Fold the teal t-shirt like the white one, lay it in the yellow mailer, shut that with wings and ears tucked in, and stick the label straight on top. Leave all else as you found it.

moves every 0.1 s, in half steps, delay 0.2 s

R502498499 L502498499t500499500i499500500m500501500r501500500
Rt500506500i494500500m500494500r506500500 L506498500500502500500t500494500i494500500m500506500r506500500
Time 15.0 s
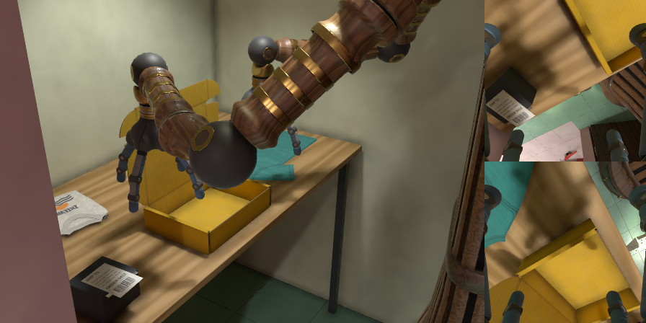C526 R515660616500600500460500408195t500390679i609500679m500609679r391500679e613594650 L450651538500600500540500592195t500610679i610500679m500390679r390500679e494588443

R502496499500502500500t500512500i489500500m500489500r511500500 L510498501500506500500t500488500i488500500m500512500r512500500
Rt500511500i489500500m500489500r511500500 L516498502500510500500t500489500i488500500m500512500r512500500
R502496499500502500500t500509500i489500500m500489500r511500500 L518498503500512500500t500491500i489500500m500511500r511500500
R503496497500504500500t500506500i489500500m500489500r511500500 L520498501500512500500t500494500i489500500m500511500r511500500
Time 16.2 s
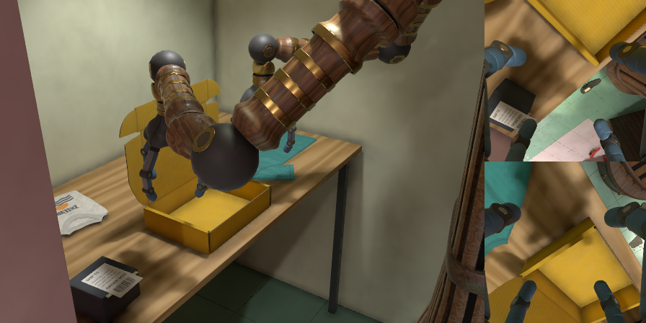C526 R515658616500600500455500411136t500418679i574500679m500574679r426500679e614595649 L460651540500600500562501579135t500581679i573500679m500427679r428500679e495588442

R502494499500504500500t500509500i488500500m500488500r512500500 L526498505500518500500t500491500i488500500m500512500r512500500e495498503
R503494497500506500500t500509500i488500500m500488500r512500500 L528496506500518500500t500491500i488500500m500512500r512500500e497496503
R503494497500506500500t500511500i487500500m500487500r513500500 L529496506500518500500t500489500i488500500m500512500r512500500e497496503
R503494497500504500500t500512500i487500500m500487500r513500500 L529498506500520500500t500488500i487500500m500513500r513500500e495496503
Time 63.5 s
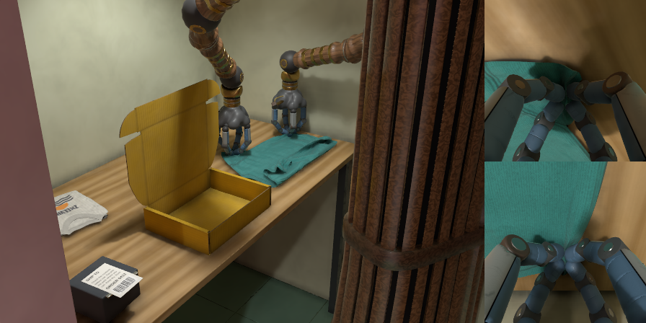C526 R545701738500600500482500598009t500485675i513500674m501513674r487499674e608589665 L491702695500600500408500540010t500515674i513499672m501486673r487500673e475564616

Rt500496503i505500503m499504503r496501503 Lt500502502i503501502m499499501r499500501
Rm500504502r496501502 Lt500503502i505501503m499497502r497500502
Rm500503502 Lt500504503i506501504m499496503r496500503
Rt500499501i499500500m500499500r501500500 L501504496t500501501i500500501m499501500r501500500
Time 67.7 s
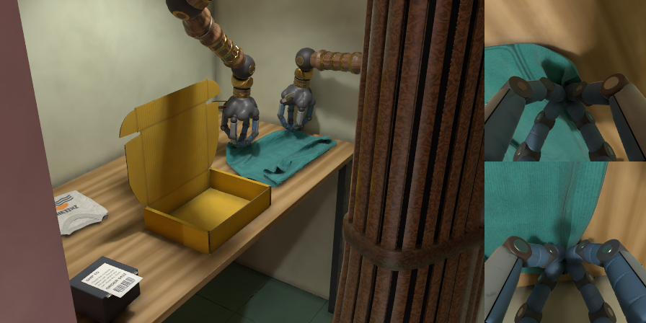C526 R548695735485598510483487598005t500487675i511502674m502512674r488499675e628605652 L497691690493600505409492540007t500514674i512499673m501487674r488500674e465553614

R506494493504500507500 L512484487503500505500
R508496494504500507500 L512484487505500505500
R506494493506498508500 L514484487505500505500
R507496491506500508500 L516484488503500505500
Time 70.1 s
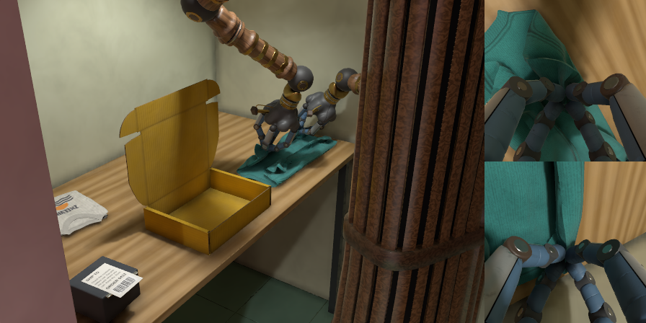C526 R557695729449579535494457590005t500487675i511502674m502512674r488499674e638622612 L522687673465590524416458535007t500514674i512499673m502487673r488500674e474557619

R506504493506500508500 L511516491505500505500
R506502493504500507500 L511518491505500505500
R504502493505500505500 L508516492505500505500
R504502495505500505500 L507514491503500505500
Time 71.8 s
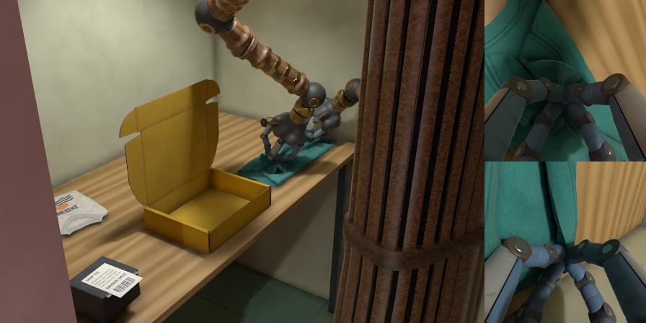C526 R559696728442571540498450586005t500487675i511502674m502512674r488499674e636623604 L525694670458586529420450532007t500514674i512499673m502487673r488500674e483565620

R501498496
R504498493 L501500498
R508498492 L501502498
R510498492 L501504496
R508498492 L501504496
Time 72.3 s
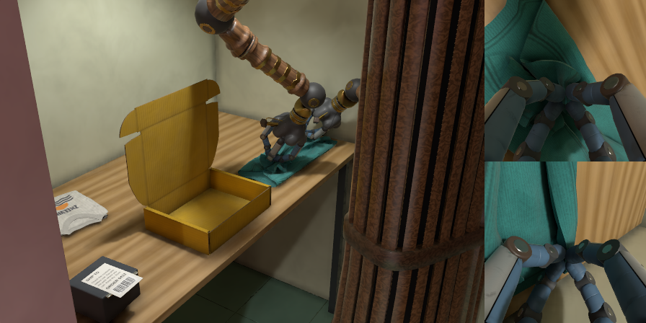C526 R559696727442571540498450586005t500487675i511502674m502512674r488499674e635623602 L525695670458586529419450532007t500514674i512499673m502487673r488500674e483565620

R507498489 L501504498e496514491
R508498492 Le492520483
R506498493 L499502498
R503498497 Le496510491
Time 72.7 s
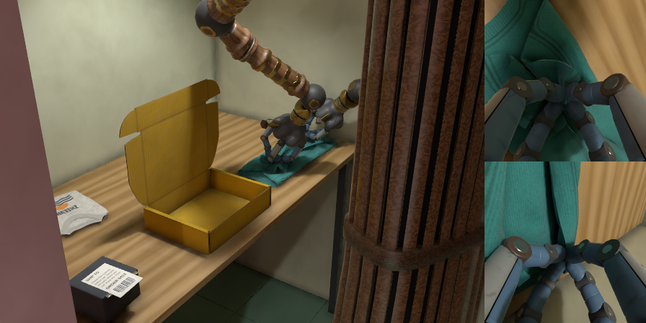C526 R561696725442571540498450586005t500487675i511502674m502512674r488499674e634624600 L526696670458586528419450532007t500514674i512499673m502487673r488500674e482568618

hold
hold
hold
R501494498t500516490i476498483m498475482r526501482 Lt500486491i479501485m498523484r523500484
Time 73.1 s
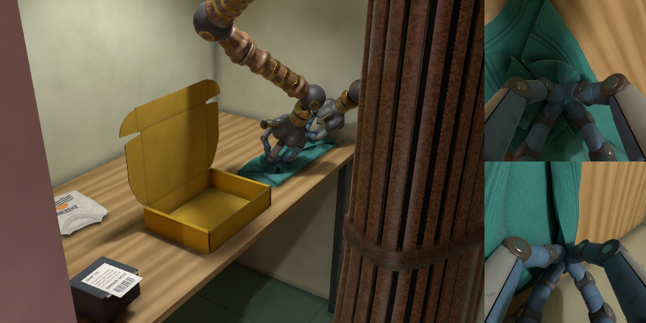C526 R562696725442571540498450586005t500487675i511502674m502512674r488499674e634624600 L525696670458586529419450532007t500514674i512499673m502487673r488500674e482569617

R501490496t500507495i488498491m498487490r514501490 Lt500495496i490501493m498512492r512500492
Rt500492501i507498501m498506500r494501500 Lt500509502i508501502m498493501r492500501
Rt500484504i518498505m498517504r483501504 Lt500517505i519501506m499482505r481500505
R499498498t500483504i520499506m498519505r481501505 Lt500518506i522501507m499480506r479499506
Rt500489503i515500505 Lt500512504i516500505r484499505
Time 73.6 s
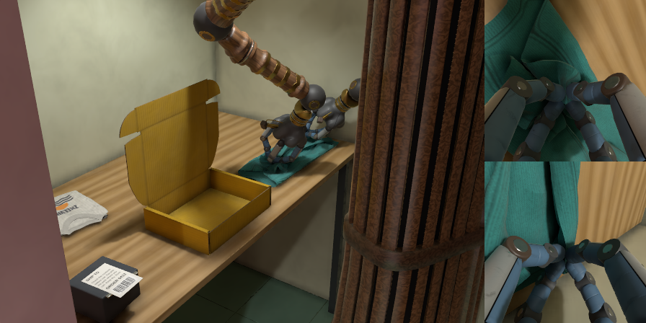C526 R562695725442571540498450586010t500484675i513500673m501514674r486499674e634624599 L525696670458586529420450532013t500518674i514500673m501485673r485501674e482569617

Rt500497501i506500502m500506502r494500502 Lt500504501i506500502m500494502r494500502
R501496498498500499500t500497500i504500500m500505500r496500500 L501496496501498498500t500503500i503500500m500495501r497500500
R504492495497500497500t500496500i505500500m500505500r496500500 L503490497499496496500i502500500m500495501
R506486493496500493500i504500500 L503484497498494493500m499494501
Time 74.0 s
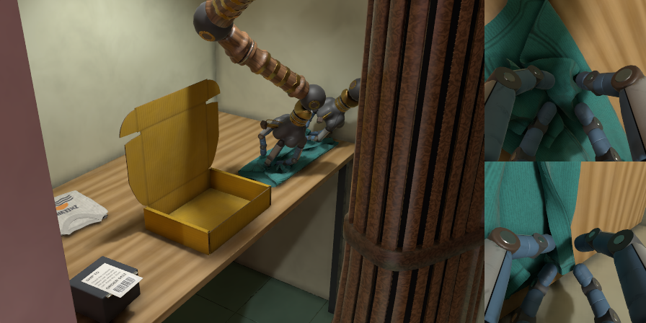C526 R562695725442571540498450587041t500470679i530500679m500530679r469500679e634624599 L526696670458586529419450532044t500533679i532500679m500469679r467500679e481569617

R507484491494500490500 L503478497498492493500
R507482491492500490500 L503476497498490491500m500500499
R507480491491500487500 L505476497496490491500
R508478492491500487500 L502476499496488491500
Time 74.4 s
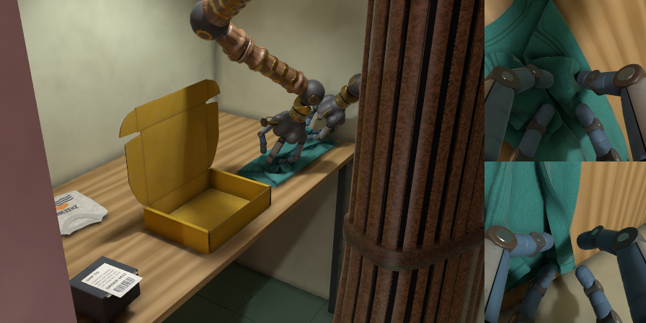C526 R563693724446576537496454588050t500466679i534500679m500535679r466500679e634624600 L526693669461588525416454528052t500535679i534500679m500463680r466500679e478568616

R509478490491500487500 L502474501497488489500m500501500
R510478488490500485500 L502472501497488489500
R510474488490500485500 L501472504497486489500
R509474490490500485500 L498472506497486487500
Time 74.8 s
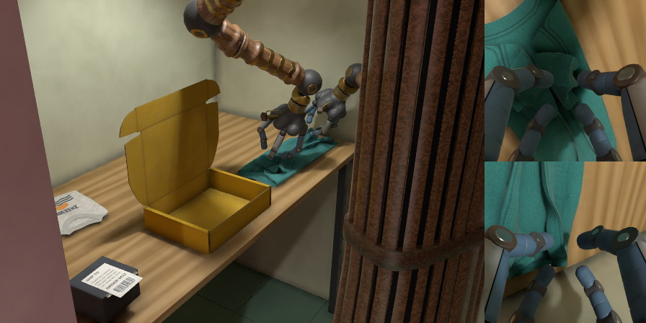C526 R565689722453582532492459591050t500466679i534500679m500535679r466500679e635624602 L527688669465592520411461523051t500535679i534500679m500465679r466500679e475566614

R507474489490500485500 L500472506495486486500
R506474487488500482500 L500472508495486486500
R506474485488500482500e517492544 L499472512495486486500e485488496
R506474485488500484500 L496472513497486487500
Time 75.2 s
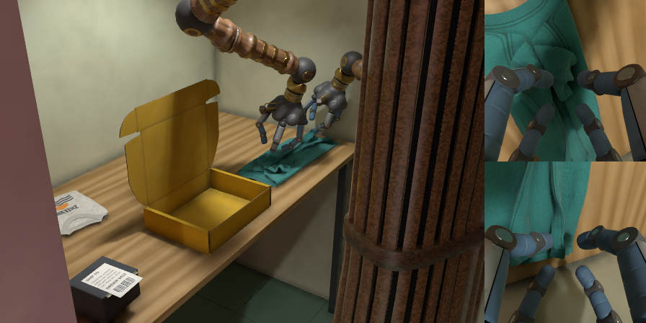C526 R568684720464590525488469594050t500466679i534500679m500535679r466500679e637623608 L528682671473595514405471513050t500535679i534500679m500465679r466500679e469564612

R508474486488500484500 L496472513497484489500
R506474485488498484500 L498472516495486488500
R504474485490498485500 L495474517495486486500
R504476487490500485500 L495476519497486487500
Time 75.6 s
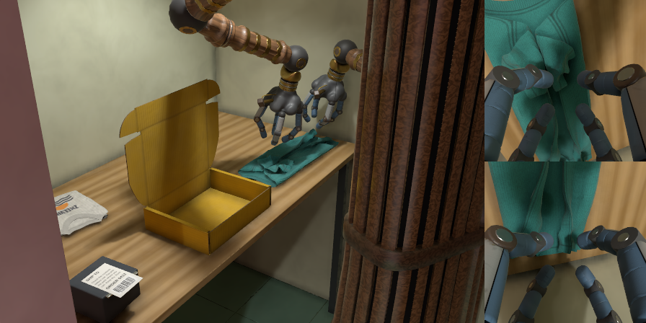C526 R569679717476595517485479597050t500466679i534500679m500535679r466500679e639621615 L528676674481598508402481502050t500535679i534500679m500465679r466500679e466562610

R502478486490500485500 L495476519497486489500
R502478486490500485500 L494478521497488489500
R504478485489500487500 L494480521497488489500
R504480487491500489500 L495482519499490489500
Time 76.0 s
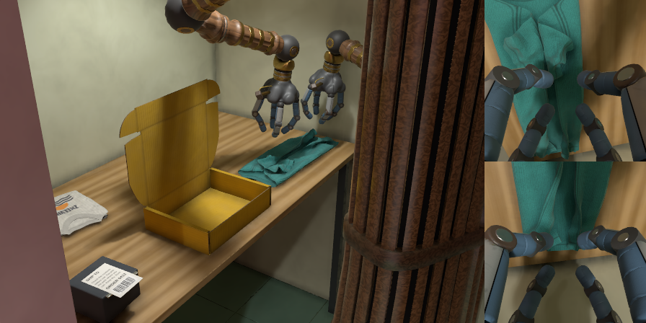C526 R570674714487599510482488598050t500466679i534500679m500535679r466500679e640619623 L527671679490599504401490493050t500535679i534500679m500465679r466500679e464562609

R501482488491500489500 L495482519498490491500
R501482488492500490500 L493482519498490491500
R501484490494500490500 L493486517498492493500
R500488492496500493500 L497490512499494496500e504494507
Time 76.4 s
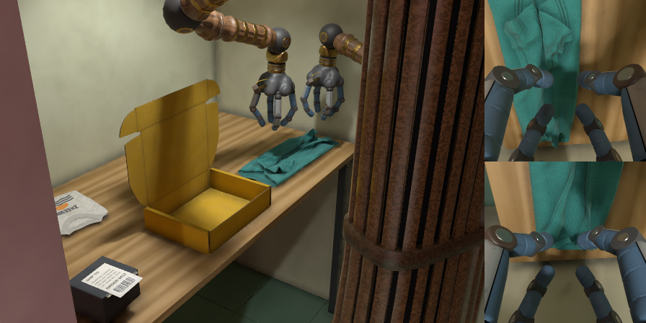C526 R571670711496600503482496598050t500466679i534500679m500535679r466500679e639617629 L526667683497600501401497485050t500535679i534500679m500465679r466500679e463562608

R502492494 L499494504
L498496499501500498500
hold
hold
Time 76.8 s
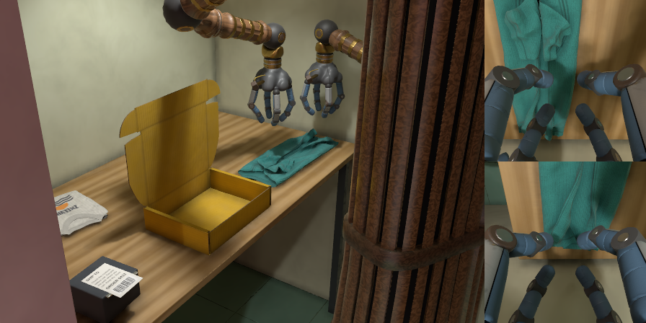C526 R572668710500600500482500598050t500466679i534500679m500535679r466500679e639616631 L525666686500600500402500481050t500535679i534500679m500465679r466500679e463561609

R499506502t500495500i505500500m500504500r495500500 L493496496500502500500t500498499i499500499r501500500
R498514508t500490500i510500500m500509500r490500500 L487492496499504502500t500494498i492500497m500507498r507500498
R497518510t500489500i512500500m500511500r488500500 L480488497499506502500t500497500i498500500m500502500r502500500
R497520510t500492500 L476488497500508500500t500496499i494500498m500506498r506500498
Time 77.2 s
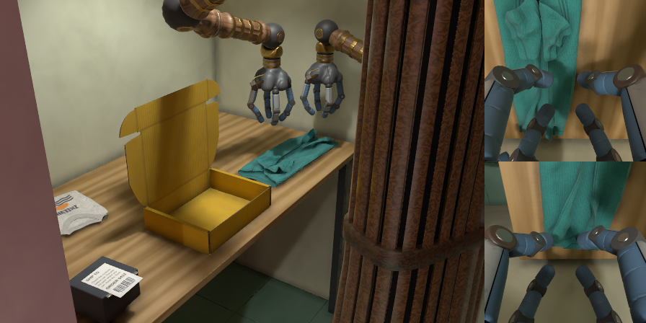C526 R572669710500600500482500598054t500463679i536500679m500537679r464500679e639616632 L524665686500600500402500482049t500534679i534500679m500465679r466500679e462560608

R499522510500500500500 L472486496500510500500t500491496i487500494m500513494r513500494
R497524510 L472484496500510500500t500501501i502500501m500499501r499500501
R497526512 L470484496500510500500
R497528512 L468482497500510500500t500506503i509500504
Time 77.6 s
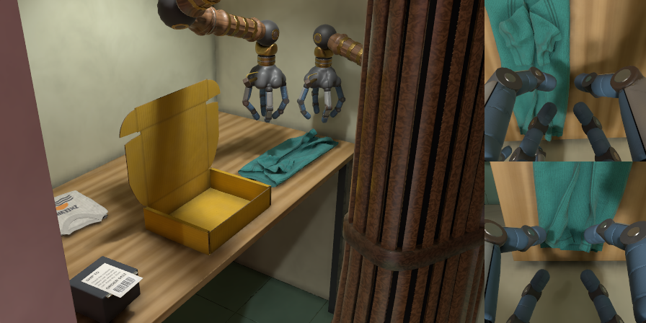C526 R571673713500600500482500598073t500454679i546500679m500546679r454500679e639615634 L519663686500600500401500488037t500528677i527500676m500472676r473500677e459558607

R499530510 L466482497500510500500
R500530508e501492519 L468482497500512500500e485482494
R500530506500498500500 L468482497500512500500e485480496
R500530506 L466480497500510500500
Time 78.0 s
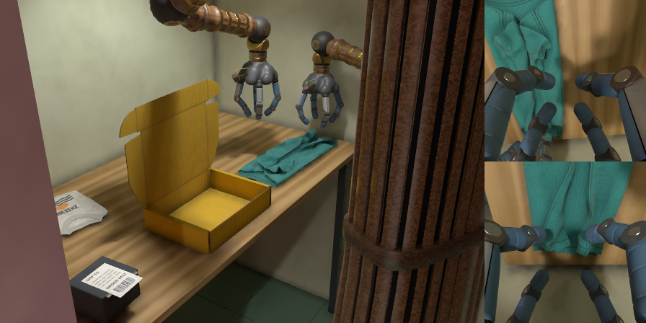C526 R570680716500600500482500598074t500453679i547500679m500547679r453500679e638614636 L512659686500600500400500495043t500531679i531500679m500468679r469500679e455556604

R499532504 L466482497500510500500
R499530502 L468482497500512500500
R501528502 L469484498500510500500
R501528502 L472484496500510500500
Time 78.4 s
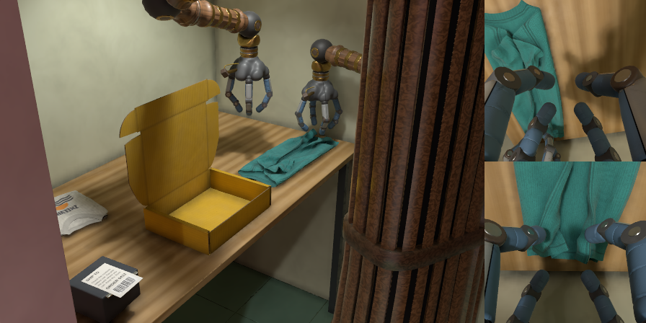C526 R570687718500600499481501598074t500453679i547500679m500547679r453500679e638613638 L505656685500600500400500504044t500532679i532500679m500468679r469500679e451552602

R500526500 L474486497499508502500
R501522498 L476486497499508502500
R502520499 L480488497500508500500
R502516499 L484490498500506500500
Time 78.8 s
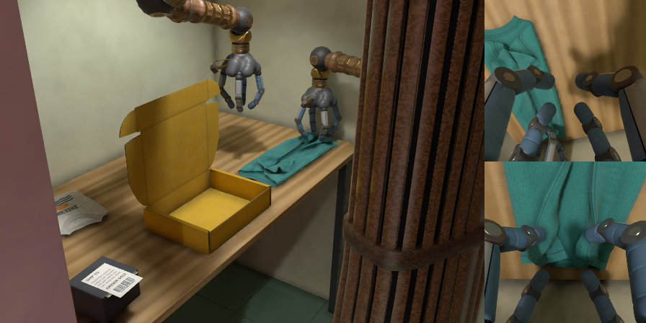C526 R570695718500600499481501598074t500453679i547500679m500547679r453500679e637613638 L498652685500600500401500513044t500532679i532500679m500468679r469500679e447549599

R501508498 L490494497
hold
L501498498
hold
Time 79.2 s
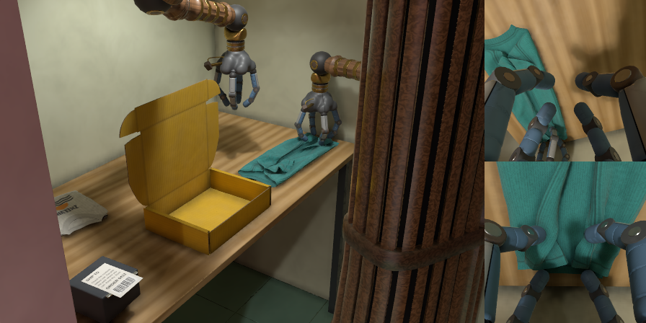C526 R570698719500600500481500598074t500453679i547500679m500547679r453500679e636613639 L495651685500600500401500516044t500532679i532500679m500468679r469500679e446548598

hold
R501500498
hold
R501500498
R501502498
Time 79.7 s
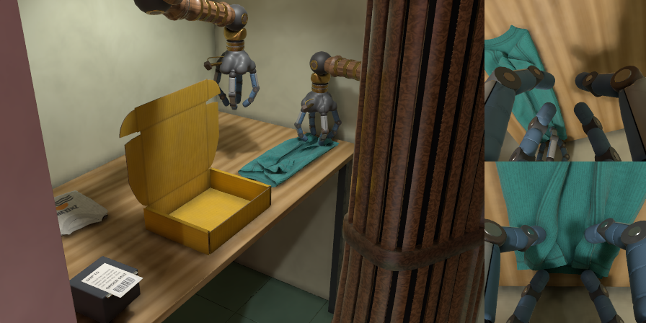C526 R570698719500600500481500598074t500453679i547500679m500547679r453500679e636613639 L495651685500600500401500516044t500532679i532500679m500468679r469500679e446548599

R502504499
hold
R501500496
R501502496
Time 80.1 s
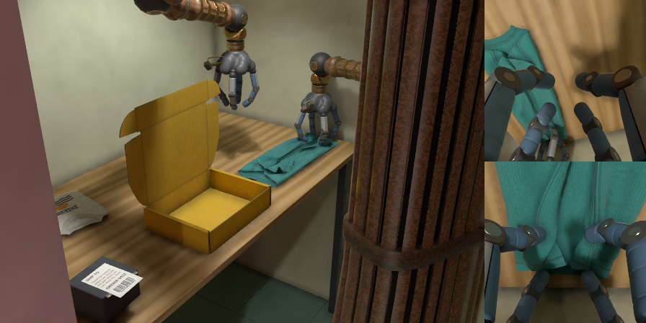C526 R570699719500600500481500598074t500453679i547500679m500547679r453500679e636613639 L495651685500600500401500516044t500532679i532500679m500468679r469500679e446548599

R501504498
hold
R501502498
hold
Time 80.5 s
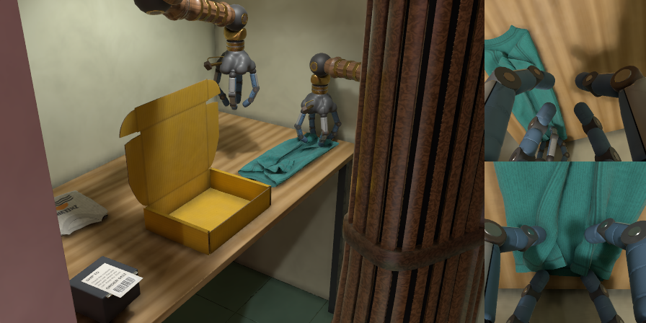C526 R570699719500600499481501598073t500453679i547500679m500547679r453500679e636613639 L495651685500600500401500516044t500532679i532500679m500468679r469500679e446548599

R501502498
R502504499
hold
hold
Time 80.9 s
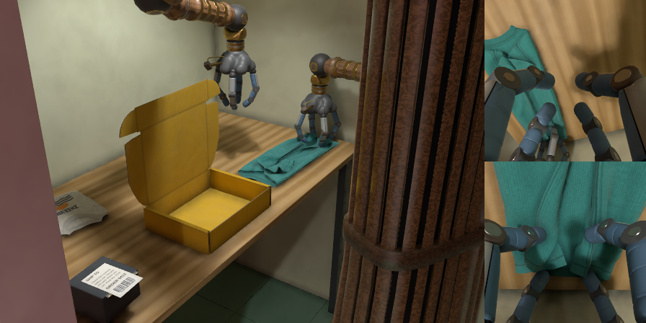C526 R570700719500600499481501598073t500454679i547500679m500547679r453500679e636613639 L495651685500600500401500516044t500532679i532500679m500468679r469500679e446548599

R501504498t500499501i500500499
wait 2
Rt500500501m500499500r501500500
Rt500502500i498500500m500497500r503500499
Rt500510497i486500496m500485495r515500495
Rt500518493i475500491m500475490r526500490
Rt500520492i473500489m500473488r527500488
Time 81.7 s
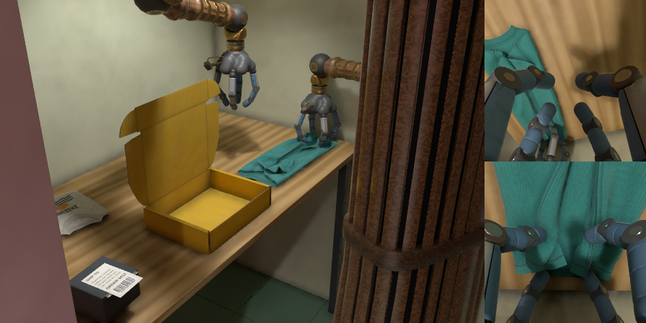C526 R570700719500600499481501598071t500455679i546500678m500545679r455500679e636613639 L495651685500600500401500516044t500532679i532500679m500468679r469500679e446548599

R502504499t500517493i478500490m500478490r522500490
Rt500507498i492500498m500492498r508500498
R501500498t500499503i504500505m500504505r497500505
R501502498t500494506i510500508m501510508r490500508
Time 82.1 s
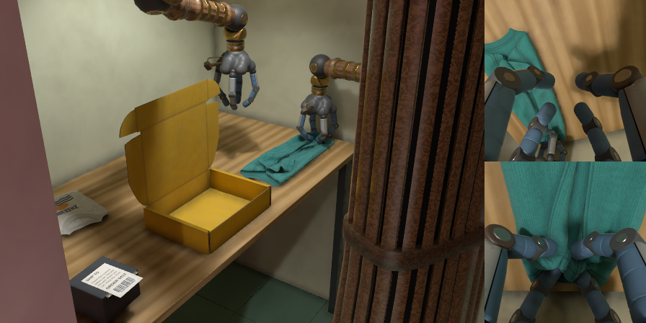C526 R570701719500600499481501598021t500476671i518500667m500517667r483500667e636613639 L495651685500600500401500516044t500532679i532500679m500468679r469500679e446548599

Rt500494505i510500507m501510507r490500507
R501502496t500494504i508500504m500508505r492500505
R501504496t500494504i505500503m500505503r495500503
R501506496i504500502m500504502r496500502
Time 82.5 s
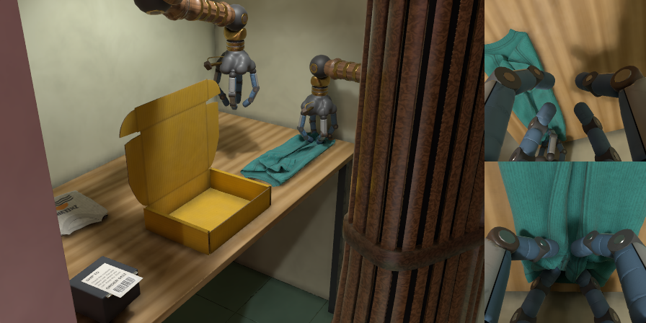C526 R570701719500600500481500598031t500475674i526500675m500526675r475500675e636613639 L495651685500600500401500516044t500532679i532500679m500468679r469500679e446548599

Rt500494504i504500502m500503502r496500502
hold
Rt500493503m500503501r497500501
R502506494t500490504i505500501m500506501r494500501
Rt500487504i508500501m500509501r491500501
Rt500487504r491500501
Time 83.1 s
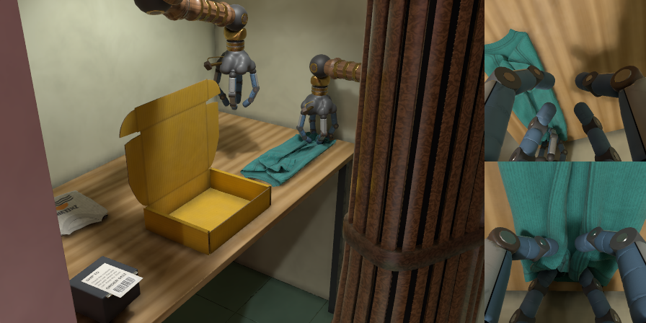C526 R570700719500600500481500598038t500473675i531500677m500531678r469500677e636613639 L495651685500600500401500516044t500532679i532500679m500468679r469500679e446548599

R502506494t500486504i507501501m500507501r492500501
R502504494t500490504i503501501m500503501r497500501
R502506494t500496502i497500499m500497499r504500499
Rt500505500i487500496m500487496r514500496
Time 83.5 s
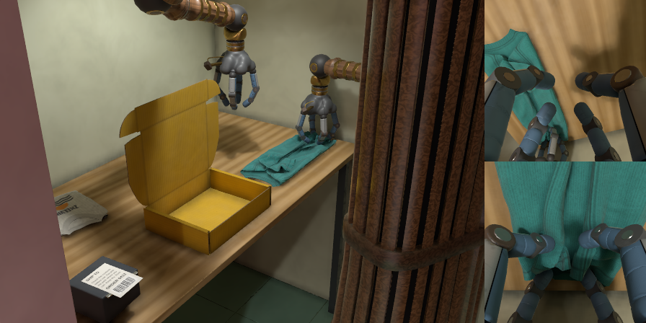C526 R570700719500600499481501598052t500467676i538500678m500538678r460500678e636613639 L495651685500600500401500516044t500532679i532500679m500468679r469500679e446548599

Rt500511496i478500491m500477490r523500490
R501504496t500514494i476500489m500475488r525500488
Rt500514494i479500489m500479489r521500489
R502504499t500507498i491500497m500492497r509500497
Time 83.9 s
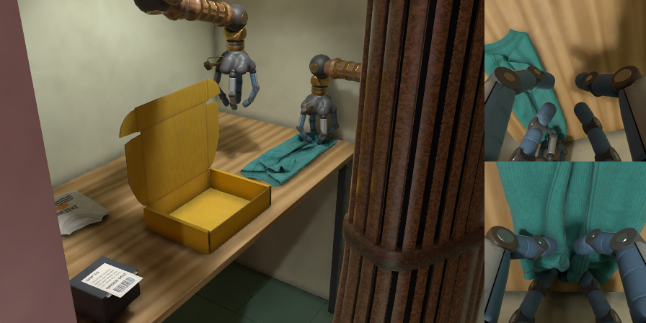C526 R570701718500600499481501598022t500477673i520500671m500519670r480500671e636613639 L495651685500600500401500516044t500532679i532500679m500468679r469500679e446548599

Rt500499502i501501502m500501503r498501503
Rt500495504i505502505m500505505r494501505
R501502498t500494505i507501505m500507505r492501505
R501504498t500493505i508501505m500508505r492500505
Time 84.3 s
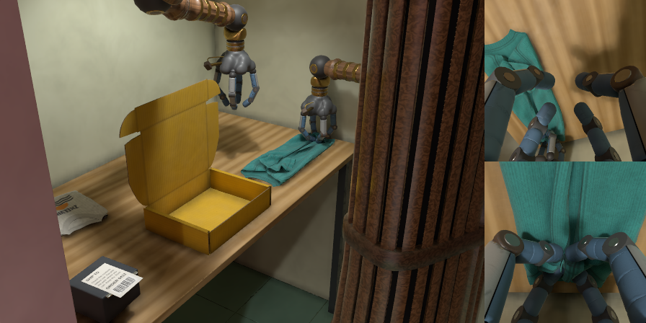C526 R570701719500600500481500598015t500482672i517499671m500516671r483500671e636613639 L495651685500600500401500516044t500532679i532500679m500468679r469500679e446548599

Rt500493505i507500504m500507504r493500504
R502506494r495500503
Rt500493504i504500502m500504502r496500502
Rt500490505i505500502m500505502r495500502
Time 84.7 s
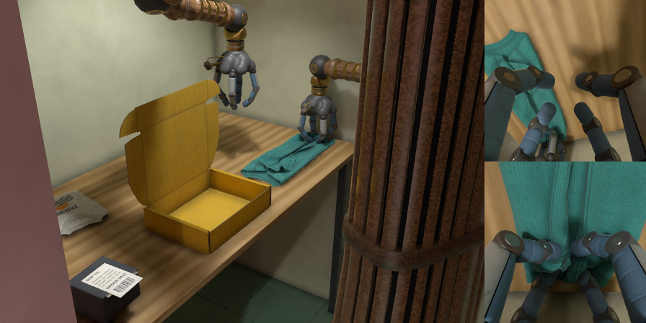C526 R570701719500600500481500598024t500481674i524500676m500524676r474500677e636613639 L495651685500600500401500516044t500532679i532500679m500468679r469500679e446548599

Rt500488505i507500502m500507502r494500502
R503506497t500488505i507500502m500507502
Rt500486506i507500503m500507503r495500502
R502506494t500490505i504500502m500504502r499500501
Rt500495503i498500499m500498499r504500498
Rt500502500i488500495m500488495r514500494
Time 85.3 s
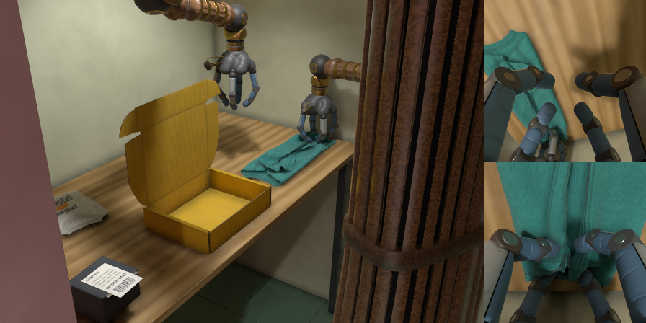C526 R570701719500600500481500598033t500477675i529500678m500529678r469500678e636613639 L495651685500600500401500516044t500532679i532500679m500468679r469500679e446548599

Rt500508497i480500490m500480490r521500490
R502504494t500508496i481500490m500481490r519500490
Rt500514493i478500487m500478487r522500487
hold
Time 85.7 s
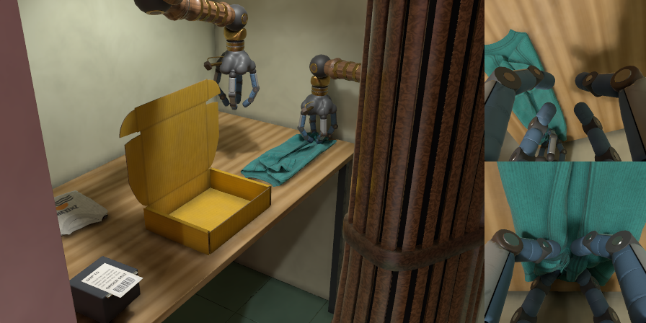C526 R570701719500600499481501598016t500481673i517500672m500517672r483500672e636613639 L495651685500600500401500516044t500532679i532500679m500468679r469500679e446548599

R502504499t500511494i482502489m500482489r518501489
Rt500512493i481501488m500481488r519501488
hold
Rm500480488r520501488
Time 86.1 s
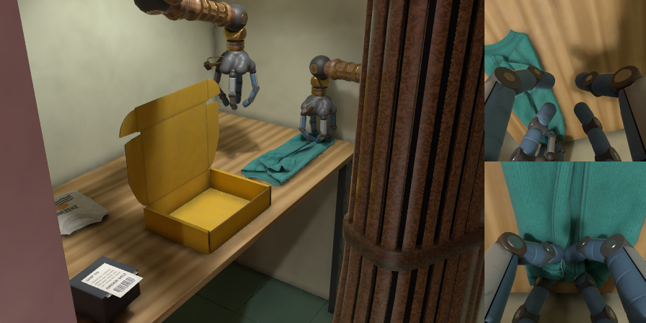C526 R570701718500600500481500598009t500485672i513499671m500514671r486499671e636613639 L495651685500600500401500516044t500532679i532500679m500468679r469500679e446548599

Rm500480487
Rt500512493
R501504498t500513493i480502487r520501487
hold
hold
R502504499m500479486r521501486
Rt500513492i479501486
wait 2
R502502499
hold
R501504498
hold
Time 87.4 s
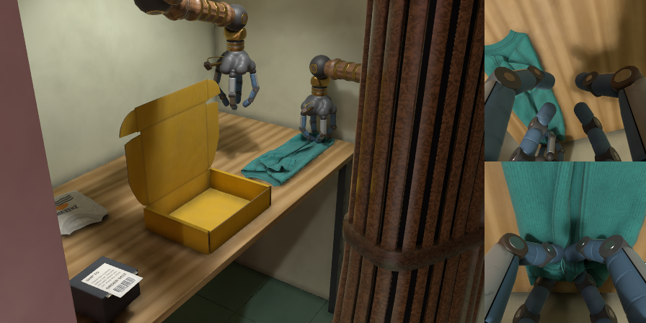C526 R570701719500600499481501598009t500485673i513499672m500514672r486500672e636613639 L495651685500600500401500516044t500532679i532500679m500468679r469500679e446548599

hold
R502504499
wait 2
R499496496
R498486493
R494478490m500478486
R493472488
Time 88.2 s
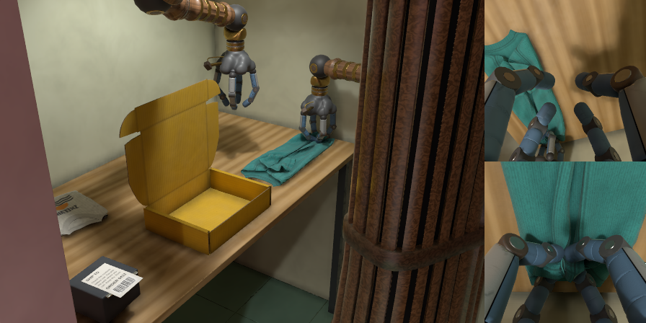C526 R570700718500600499481501598009t500485673i513499672m500514672r486500672e636613638 L495651685500600500401500516044t500532679i532500679m500468679r469500679e446548599

R492470483t500514492r522501486
R491470481
R489470480m500478485r522501485
R487470480i478502485r523501485
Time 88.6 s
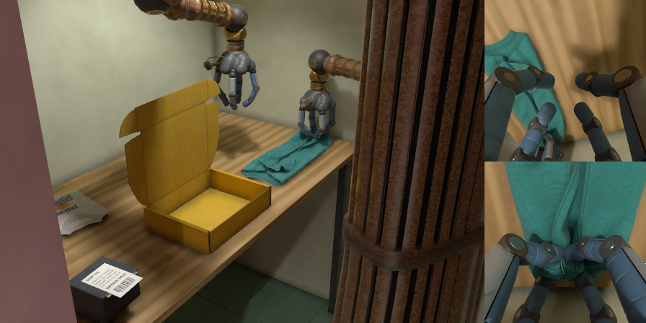C526 R568694715500600500481500598009t500485673i513498672m500514673r486499673e636614636 L495651685500600500401500516044t500532679i532500679m500468679r469500679e446548599

R485472477t500515491
R484474477
R484476477i477501485m500477484
R485478477500502500500m500476484r523500484
